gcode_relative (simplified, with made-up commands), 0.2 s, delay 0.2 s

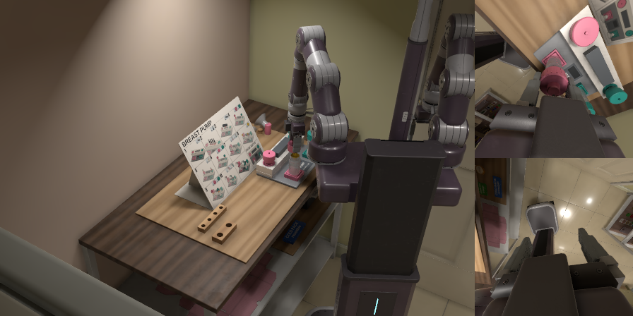R 289 -199 1140, 0 0 -100, 0 -100 0, 94. L 372 273 1029, -1 1 -100, 98 22 -1, 50. Base. Camera -1429 407 2250, 81 4 -58, 5 -100 0

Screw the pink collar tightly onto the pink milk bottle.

T2 G91 G1 X0.3 Y-0.3 Z0.0 A0.0 B0.0 C0.0 S40.3
